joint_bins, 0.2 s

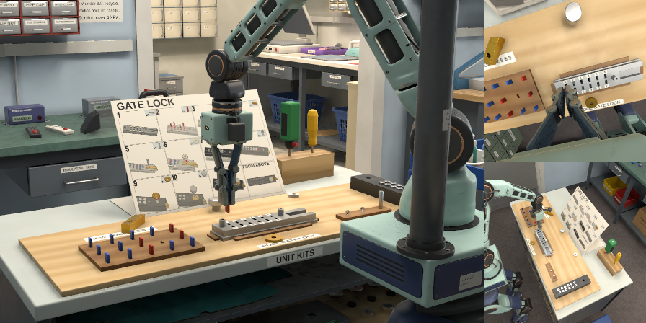R joints -45 24 -21 110 12 48 17, 431 210 977, 0 1 -100, 1 -100 -1, 4. Torso joints 375. Base. Camera -841 912 1395, 84 -49 -23, -50 -86 0

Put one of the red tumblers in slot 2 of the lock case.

134 128 128 135 129 121 120 0 128 128 128 128
